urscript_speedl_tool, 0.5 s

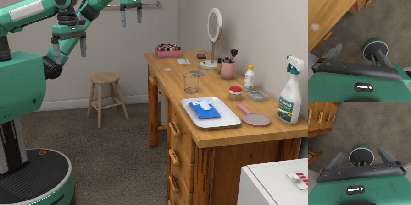R -309 296 1130, 0 100 0, -57 0 -82, 110. L -116 246 1622, 0 100 0, -61 0 -79, 110. Camera 940, 0 39 92, 100 1 0

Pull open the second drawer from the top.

speedl(in_tool([0.000, -0.001, 0.001, 0.00, 0.00, 0.00]), a=5) # right
rq_move(0) # right
speedl(in_tool([0.045, 0.045, 0.106, 0.01, 0.00, 0.71]), a=5) # left
rq_move(0) # left
